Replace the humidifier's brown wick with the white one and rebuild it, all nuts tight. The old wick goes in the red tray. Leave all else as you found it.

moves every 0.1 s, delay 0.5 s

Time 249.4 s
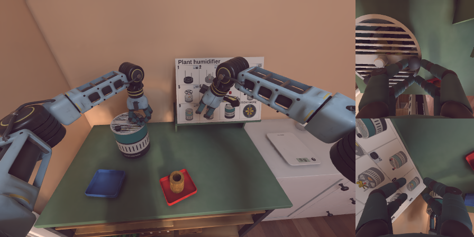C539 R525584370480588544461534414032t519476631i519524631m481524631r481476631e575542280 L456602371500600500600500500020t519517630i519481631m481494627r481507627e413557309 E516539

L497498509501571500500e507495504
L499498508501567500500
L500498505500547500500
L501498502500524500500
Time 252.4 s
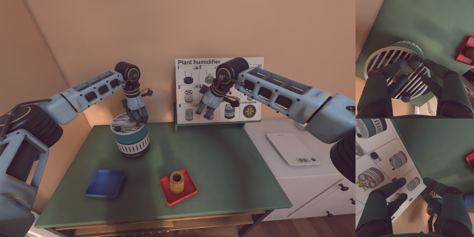C539 R525585370480588544461534414032t519476631i519524631m481524631r481476631e575542280 L453602371500600500574500433032t519524631i519476631m481478631r481522631e411557308 E516539

L509499505500429501500e513498505
L508499507500429501500
L506499509501430501500
L504499509501430500500
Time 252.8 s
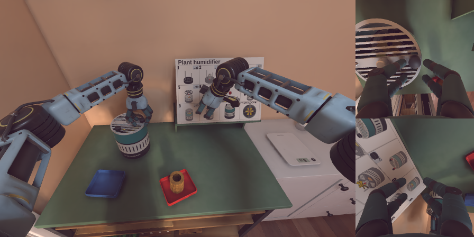C539 R525585370480588544461534414032t519476631i519524631m481524631r481476631e575542280 L457602371500600500599500511032t519524631i519476631m481477631r481524631e413557309 E516539

L501499509501430500500
L499499509500430500500
L496499509500430500500
L495499508500430500500
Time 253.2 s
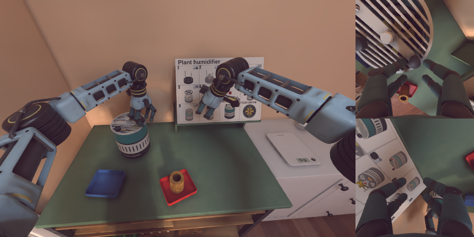C539 R525585370480588544461534414032t519476631i519524631m481524631r481476631e575542280 L460602373500600499557501582032t519524631i519476631m481476631r481524631e416556310 E516539

L493499506500430500500
L491499504500430500500
L490499502500430501500
L489499500500430501500
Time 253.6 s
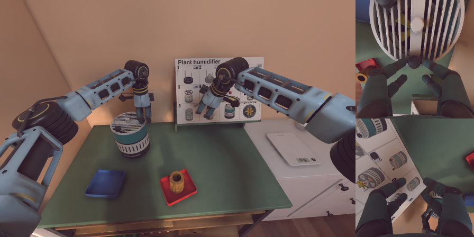C539 R525584370480588544461534414032t519476631i519524631m481524631r481476631e575542280 L460602376500600500477500597032t519524631i519476631m481476631r481524631e420557312 E516539

L490499497500430500500
L491499495500434500500
L493499496500453500500
L497499497
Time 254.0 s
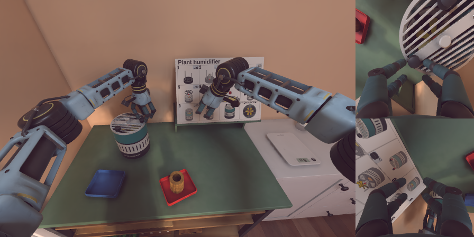C539 R525584370480588544461534414032t519476631i519524631m481524631r481476631e575542279 L458601379501600500412501547032t519524631i519476631m481476631r481524631e421557312 E516539

hold
hold
hold
hold
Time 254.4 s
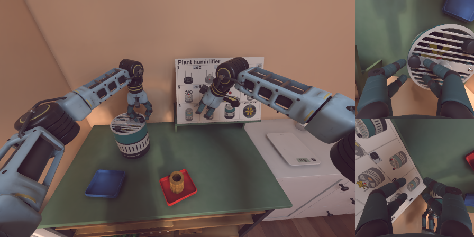C539 R525584370480588544461534414032t519476631i519524631m481524631r481476631e575542279 L454602379500600500406500466032t519524631i519476631m481476631r481524631e419557311 E516539

hold
hold
L500500498
hold
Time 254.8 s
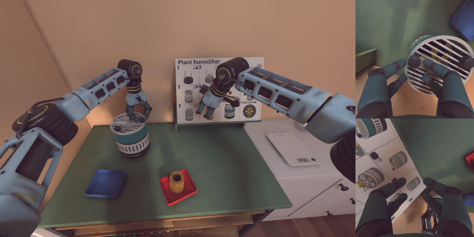C539 R525584370480588544461534414032t519476631i519524631m481524631r481476631e575542279 L453602379500600500415500448032t519524631i519476631m481476631r481524631e419558311 E516539

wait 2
Lt500495500i500505500m500504500r500495500
hold
Lt500495500i500505500m500504500r500495500
Lt500495500i500501500m500504500r500495500
Lm500504500
Lt500497499i500506498m500504499r500495498
